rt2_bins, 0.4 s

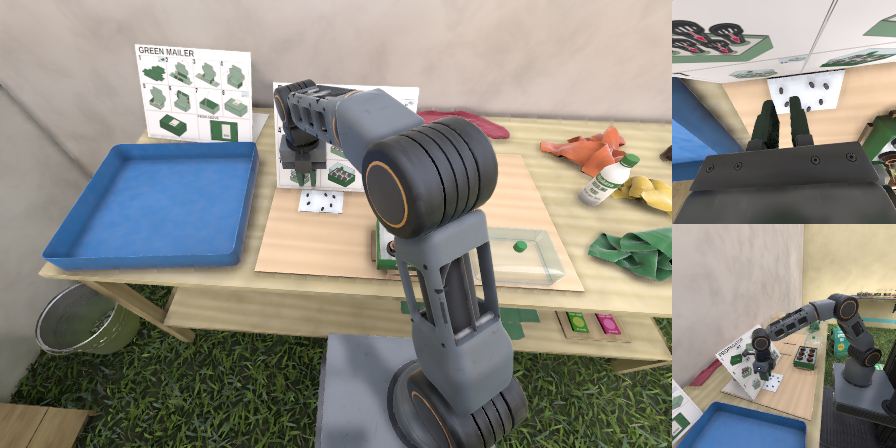R 494 266 73, 0 -1 -100, 5 -100 1, 17. Base. Camera 13 171 553, 59 3 -81, 6 -100 0

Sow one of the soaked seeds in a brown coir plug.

0 129 130 120 129 128 125 209 128 128 128
